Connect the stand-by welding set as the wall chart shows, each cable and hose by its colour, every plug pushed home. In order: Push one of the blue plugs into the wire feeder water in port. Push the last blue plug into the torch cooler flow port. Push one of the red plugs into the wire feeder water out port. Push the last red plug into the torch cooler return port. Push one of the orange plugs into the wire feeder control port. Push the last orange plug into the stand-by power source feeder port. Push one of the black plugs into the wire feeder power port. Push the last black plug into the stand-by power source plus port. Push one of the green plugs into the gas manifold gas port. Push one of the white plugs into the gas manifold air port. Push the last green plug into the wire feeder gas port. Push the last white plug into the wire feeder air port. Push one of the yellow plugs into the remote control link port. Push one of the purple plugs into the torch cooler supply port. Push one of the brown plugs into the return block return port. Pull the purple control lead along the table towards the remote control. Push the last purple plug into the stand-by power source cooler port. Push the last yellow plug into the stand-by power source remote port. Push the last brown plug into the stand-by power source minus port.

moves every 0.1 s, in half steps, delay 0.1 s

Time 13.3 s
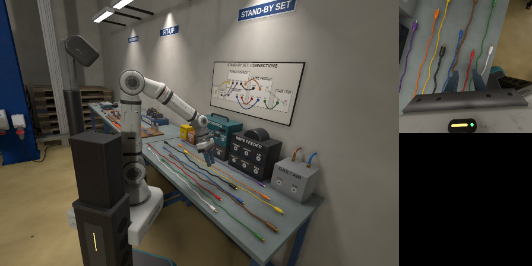C518 R527619460533592478444500417032e435517446

R589538441496520495500
R589540444496520495500
R588546446496520495500
R585550451496518495500
R576554457495516497500
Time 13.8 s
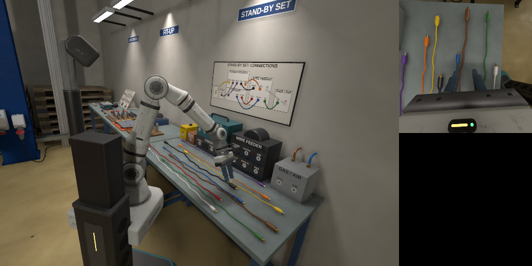C518 R549631444531590469429500429032e461523449

R565552466495514497500
R549544477498510496500
R532534488499506497500
R517518497
hold
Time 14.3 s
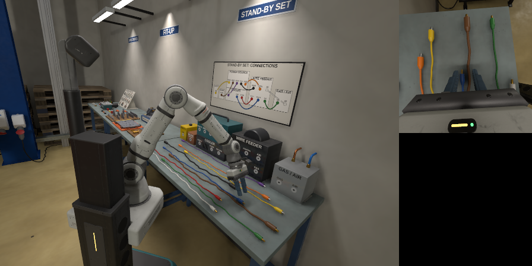C518 R562643437529589464423500437032e476530449

hold
R500500500
R499502502500502500489
R498512511
R498524521501500503500
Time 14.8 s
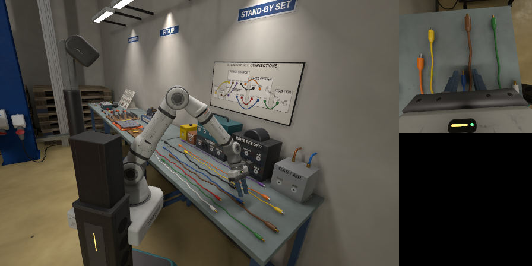C518 R563643438529588464422500437026e476530450

R498532525502500504500
R496534524503502502500
R493538517
R496538509502500501500
R498528503502500501497
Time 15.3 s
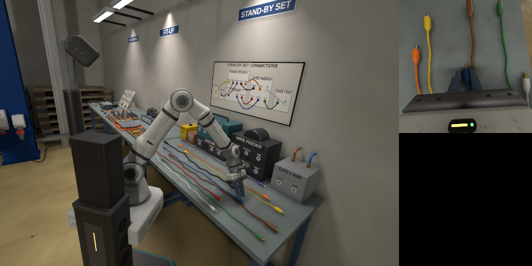C518 R562652443527590465422500438021e482534453

R497516501
R497508501
hold
hold
R498500499500500500482
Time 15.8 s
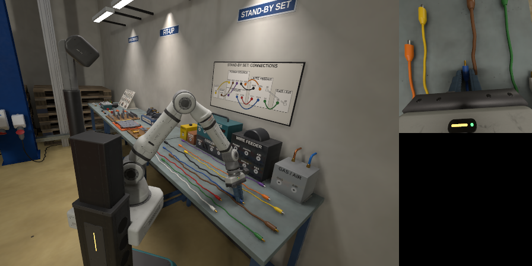C518 R561655443527590465422500438018e483535453

hold
hold
hold
R500498500
R500484500
R502466501500498500500
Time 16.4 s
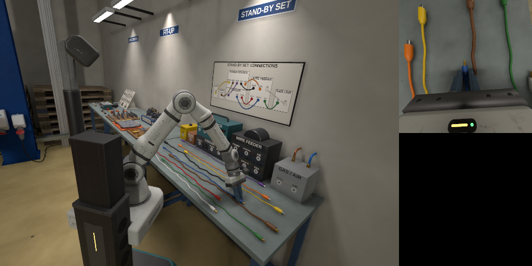C518 R561654443527590465422500438014e482534453

R501450510500486500500
R501442520498474499500
R501444534498468499500
R501452546500464500500
R503462554500462500500
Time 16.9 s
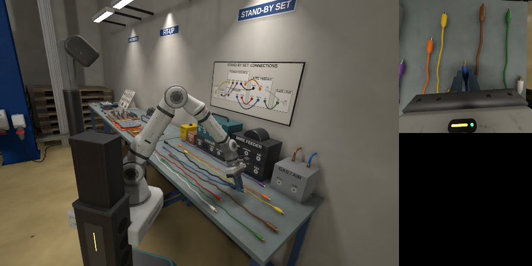C518 R561640450535589472438500421014e471528452

R503470557500462500500
R503478557500464500500
R503486557500464500500
R504492555500462500500
R506496557501462498500
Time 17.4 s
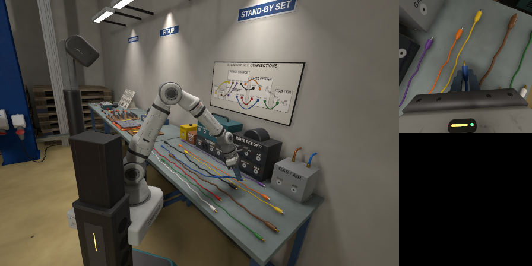C518 R562635466543589485469499405014e467526454

R506500557501462498500
R503502557500462500500
R505506558500464500500
R508508558501464498500
R509510556501462498500
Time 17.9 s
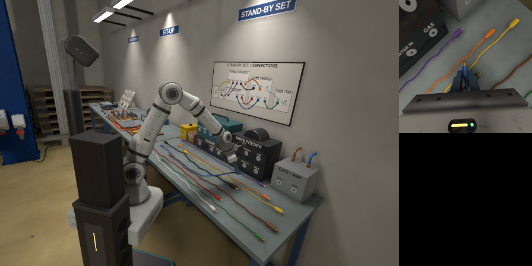C518 R564636481546589501504499400014e468527457

R509512556501462498500
R510514557500462500500
R512514558500462500500
R514514559503462499500
R518516560503462499500
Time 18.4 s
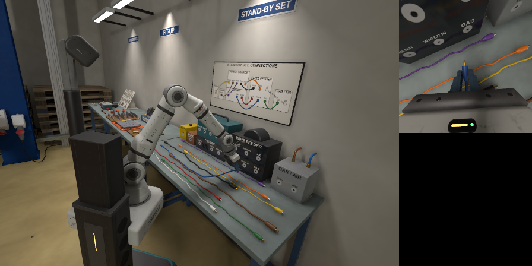C518 R567639497544588518538500407014e473530461

R522520558501464498500
R527520554501466498500
R524516540500474500500
R517512525500484500500
R508506513501492498500
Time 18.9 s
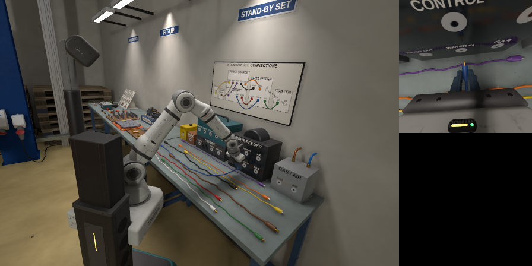C518 R573644509538588529560500420014e482536465

hold
hold
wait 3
R501498498
hold
hold
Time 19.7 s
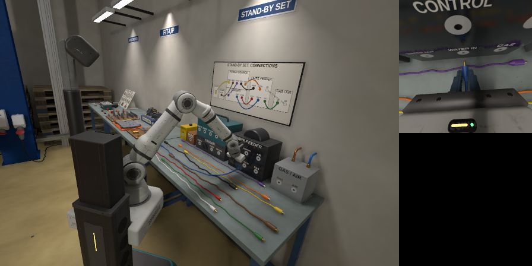C518 R574644509539587530561500421014e482537465

hold
R502500501
R503500502499498502500
R506498506
R507498507
R507498507
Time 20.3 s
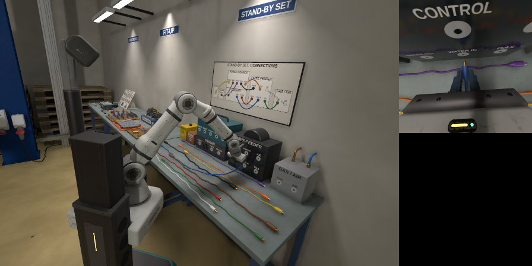C518 R575644510538588529562500422014e483537466

R506498506499498502500
R506498506
R507500507
R509500508
R507500507
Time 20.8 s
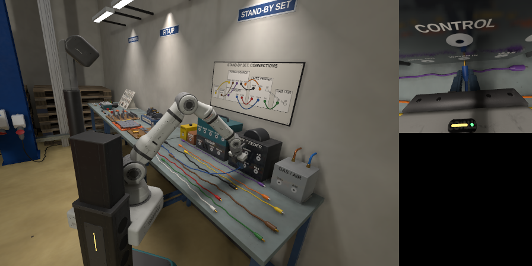C518 R577644512537588529563500422014e485539467

R508500505
R510498507
R512498510
R516498513
R521500516
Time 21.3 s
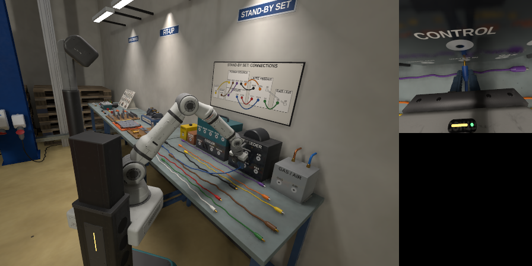C518 R577644513535589528563500422014e486540467

R524500518
R503502502501500498500
R502500501502500497500
hold
hold
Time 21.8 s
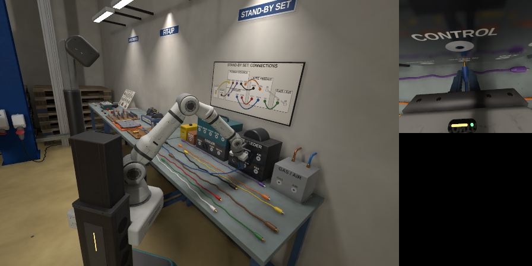C518 R578644513535589529563500422014e486540467

hold
hold
R501496498502500497500
hold
R498498499
hold
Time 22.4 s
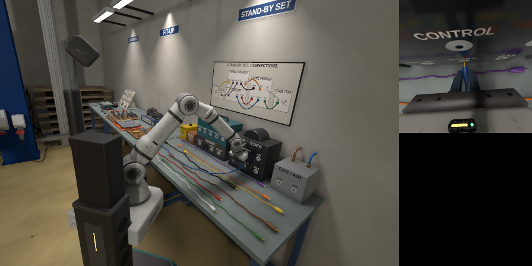C518 R578644513537588529563500422014e485539467

hold
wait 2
R502500501
R503500502
R505500503
R505498503
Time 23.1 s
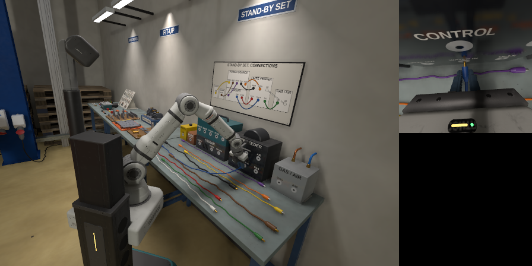C518 R578644513537588529563500422014e486540467

R505500503
hold
hold
R504500501
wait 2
R504502501
hold
R505500503
hold
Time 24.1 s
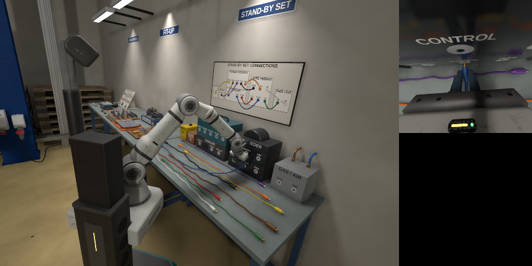C518 R578644513536588530563500422014e486540467

R504500501
R504500501
R506500502
R505500503
R507500504503502499500
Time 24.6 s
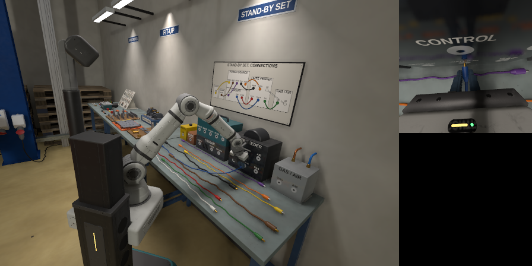C518 R578644514536589529563500422014e486540467

hold
R505500503502500501500
R505500503
R505500503500500500500
R507500504
